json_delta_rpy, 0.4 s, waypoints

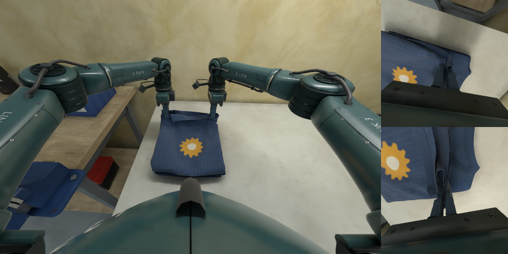R 571 -103 921, -14 1 -99, 99 2 -14, 7. L 571 113 920, -14 1 -99, 99 2 -14, 8. Base. Head 0 46. Camera 110 0 1310, 70 0 -72, 0 -100 0

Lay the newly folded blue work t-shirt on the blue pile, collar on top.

{"right": {"position": {"x": 5.2, "y": -0.9, "z": -9.3}, "grip": 0.04}, "left": {"position": {"x": 5.3, "y": 0.3, "z": -9.5}, "rotation": {"roll": 0.0, "pitch": 0.0, "yaw": 0.2}, "grip": 0.04}, "base": {"forward": 0.2, "left": 0.0, "turn_left": 0.0}, "head": {"pan": 0.0, "tilt": -0.1}}
